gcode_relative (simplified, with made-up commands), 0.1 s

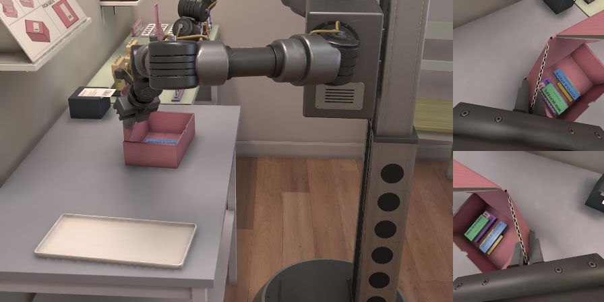R 597 -159 143, 46 43 -78, 69 -72 1, 5. L 607 109 142, 42 -45 -78, -73 -68 0, 4. Base. Camera 149 1578 798, 11 -89 -44, -99 -12 -2

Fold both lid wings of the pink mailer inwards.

T1 G91 G1 X-2.3 Y1.6 Z-0.1 A-0.2 B0.2 C-1.1 S1.9
T2 G91 G1 X-1.8 Y-1.8 Z-0.2 A0.0 B0.0 C1.0 S6.5
